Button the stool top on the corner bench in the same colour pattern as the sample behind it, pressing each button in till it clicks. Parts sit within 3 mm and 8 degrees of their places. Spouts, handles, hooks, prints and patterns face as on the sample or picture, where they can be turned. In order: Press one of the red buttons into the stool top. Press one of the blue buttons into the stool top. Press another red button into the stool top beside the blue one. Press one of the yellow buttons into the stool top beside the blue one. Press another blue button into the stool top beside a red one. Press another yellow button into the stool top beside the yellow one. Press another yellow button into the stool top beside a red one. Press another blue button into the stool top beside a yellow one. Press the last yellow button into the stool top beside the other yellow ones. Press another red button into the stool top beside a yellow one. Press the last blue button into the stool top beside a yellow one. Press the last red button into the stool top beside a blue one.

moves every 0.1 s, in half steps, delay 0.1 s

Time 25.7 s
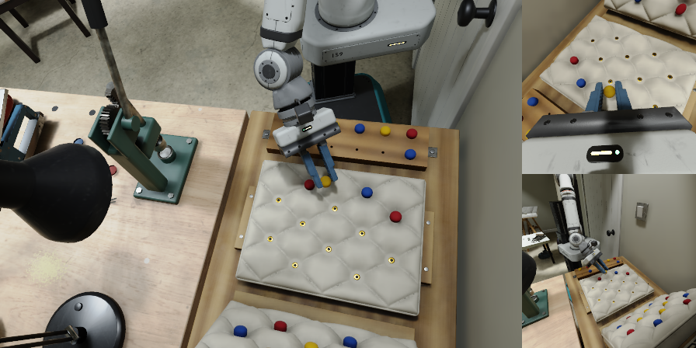C563 R503668324530566431408500461020e509559420

hold
R507500487
R513502473
R518510460
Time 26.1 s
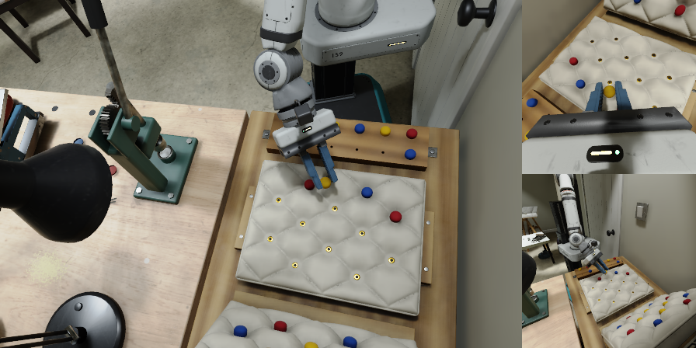C563 R504668322529566431408500461020e510560418

R516518456
R511526471
R505528485
R502524498
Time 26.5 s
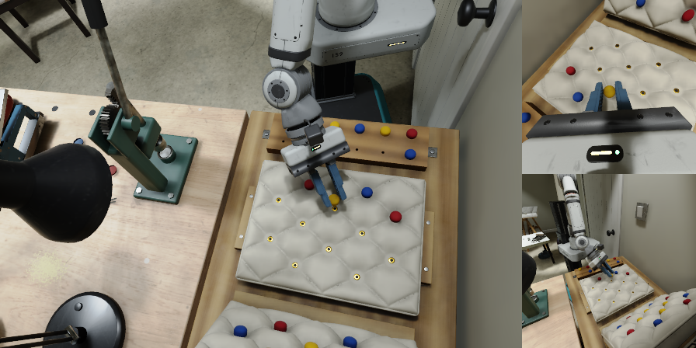C563 R507673315530566431408500461020e509564412

R500522500
R500524502
R500526502
R500528502
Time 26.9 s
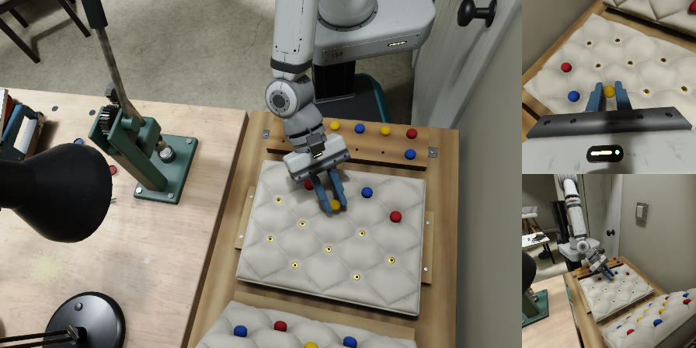C563 R507678315530566431408500461020e508566408

R500528500
R500520500
hold
hold
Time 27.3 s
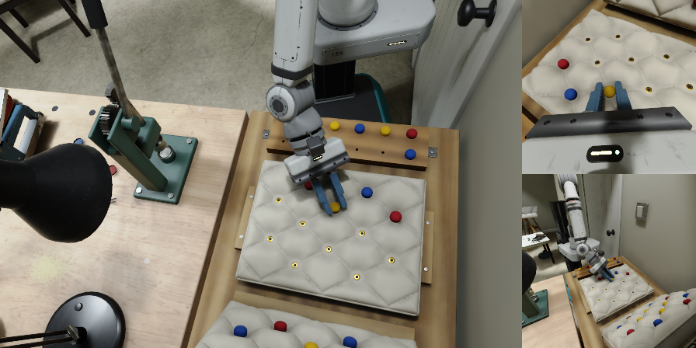C563 R507680315530565430408500461021e507567407

R500510500
R500502500504500502510
R500500500504500502505
hold
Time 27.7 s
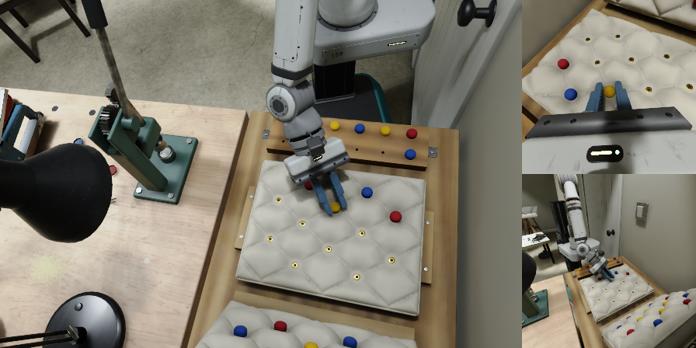C563 R507680315530566431408500461026e508567407

hold
R500496498
R500482500
R499468506500500500509
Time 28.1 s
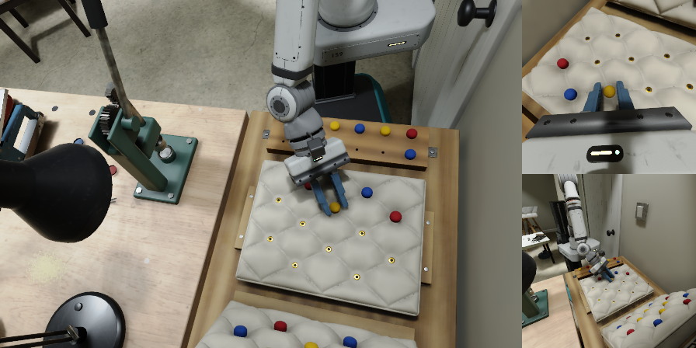C563 R507679315530566431408500461026e508566408

R493456527
R485450550
R477460575
R473478593
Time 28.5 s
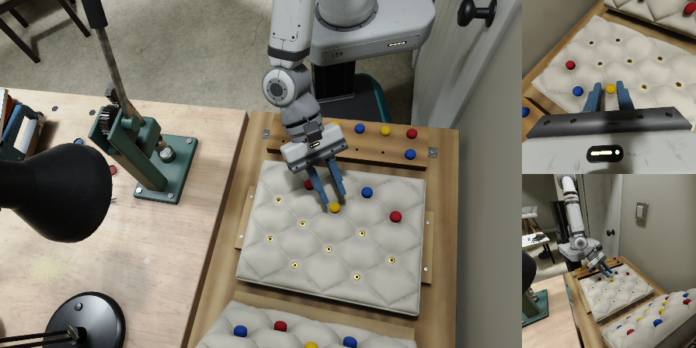C563 R505670322529566431408500461026e509560419

R470494601
R469502601
R473512593
R476520583
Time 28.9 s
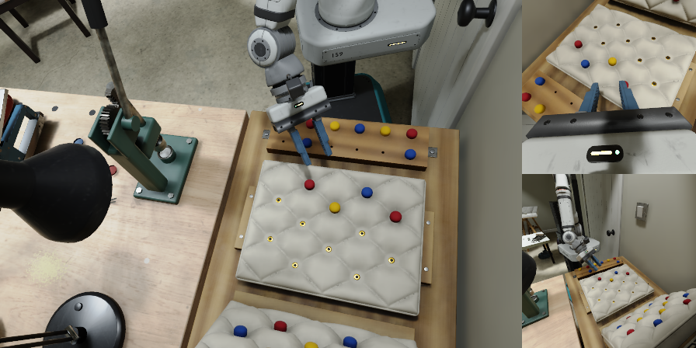C563 R499669342529566431408500461035e508555431

R482526560
R489526537
R496520516
hold
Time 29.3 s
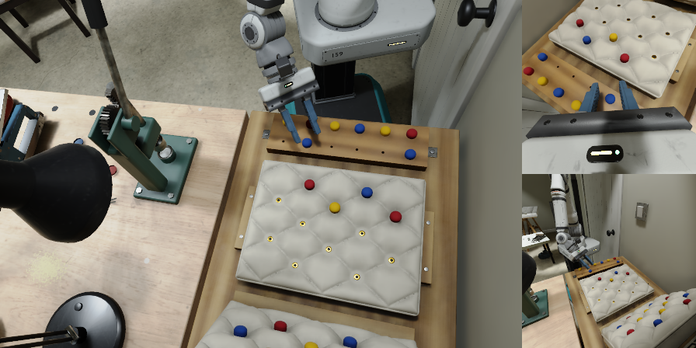C563 R495674354529566431408500461035e505556432

hold
hold
R500510500
R500520502
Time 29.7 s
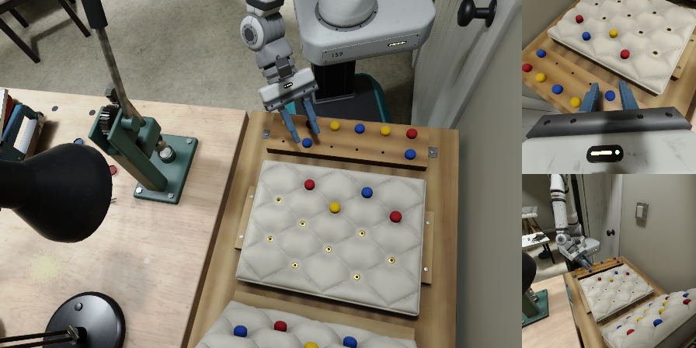C563 R495675354529567431408500461035e505556431

R500528502
R498528500
R500522500
R500514500
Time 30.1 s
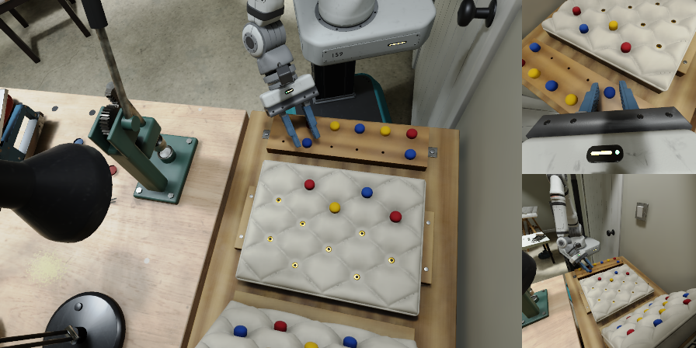C563 R495681354529567432408500461035e501558427

hold
R500502500
hold
R500500500500500500466
hold
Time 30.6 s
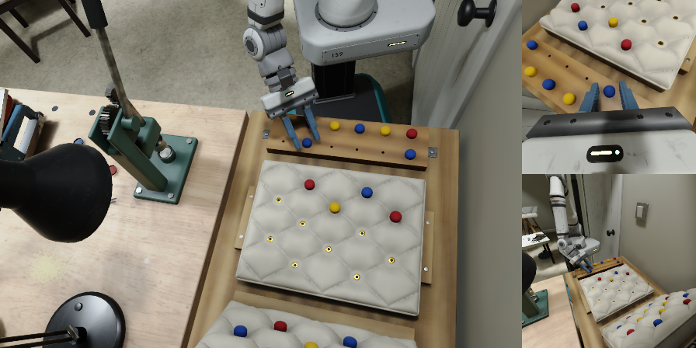C563 R495682354529567431408500461034e501559426

hold
hold
hold
hold
R500492500
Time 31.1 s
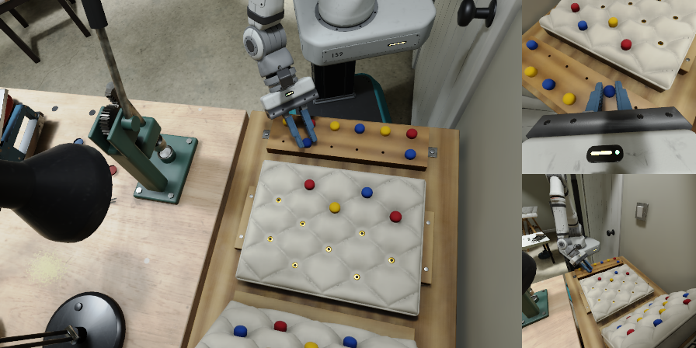C563 R495682354529567431408500461021e501559426

R500480500
R500460500
R498442498
R486438483
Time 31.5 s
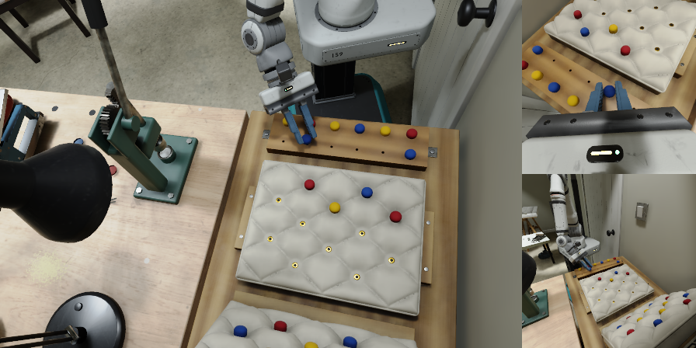C563 R495676354529567431408500461020e504557430

R466448461
R448468441
R439488429
R441502429
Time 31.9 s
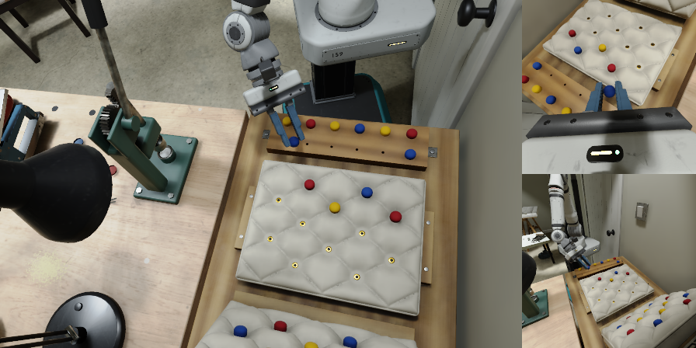C563 R486667343530567432408500460020e504556431

R446508435
R455506446
R464504459
R478502476
